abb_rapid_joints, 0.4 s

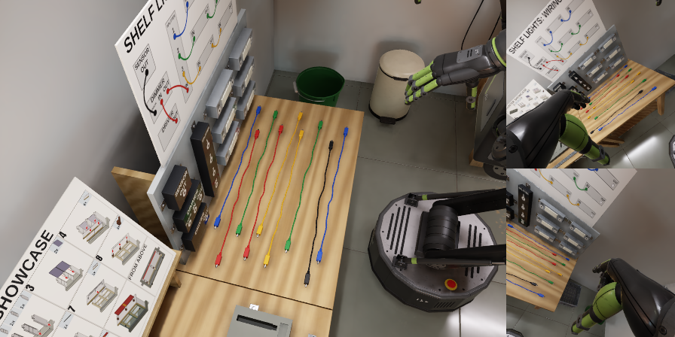R joints 150 14 -100 72 -67 93 -122, 425 -21 486, 0 0 -100, 100 0 0, 72, tips 15 -12 123, 16 105 124, 6 44 75, -10 40 66, -21 39 61. L joints 22 131 30 98 131 -94 26, 275 326 485, 0 0 -100, -100 0 0, 96, tips 15 12 123, 21 -106 124, 4 -102 125, -13 -105 122, -28 -104 102. Torso joints 350. Base. Camera 381 1008 1066, 25 -54 -80, -93 -36 -5
T_ROB_R: MoveAbsJ [150.3,13.5,-99.6,72.5,-67.3,93.3,-122.3], vmax, fine, tool0;
T_ROB_R: g_MoveTo 72.0;
T_ROB_R: Set_thumb [15.1,-12.3,123.0];
T_ROB_R: Set_index [15.6,105.4,123.8];
T_ROB_R: Set_middle [5.9,44.0,74.8];
T_ROB_R: Set_ring [-10.3,39.7,66.5];
T_ROB_R: Set_little [-21.3,39.0,60.7];
T_ROB_L: MoveAbsJ [22.5,130.9,30.3,98.0,130.6,-93.5,25.8], vmax, fine, tool0;
T_ROB_L: g_MoveTo 96.0;
T_ROB_L: Set_thumb [15.0,12.0,123.1];
T_ROB_L: Set_index [20.8,-105.6,124.2];
T_ROB_L: Set_middle [4.0,-101.5,125.3];
T_ROB_L: Set_ring [-12.5,-104.9,121.8];
T_ROB_L: Set_little [-28.1,-103.9,102.5];
Set_torso [350.0];
Set_base [0.0,0.0,0.0];

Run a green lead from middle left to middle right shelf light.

T_ROB_R: g_MoveTo 71.9;
T_ROB_R: Set_thumb [14.9,-12.0,123.1];
T_ROB_R: Set_index [15.8,105.6,124.2];
T_ROB_R: Set_middle [5.8,43.3,75.0];
T_ROB_R: Set_ring [-10.4,39.8,66.9];
T_ROB_R: Set_little [-20.7,39.2,59.6];
T_ROB_L: g_MoveTo 71.0;
T_ROB_L: Set_index [15.8,-105.6,124.2];
T_ROB_L: Set_middle [5.9,-43.8,77.7];
T_ROB_L: Set_ring [-10.4,-40.0,67.8];
T_ROB_L: Set_little [-22.0,-40.1,62.9];
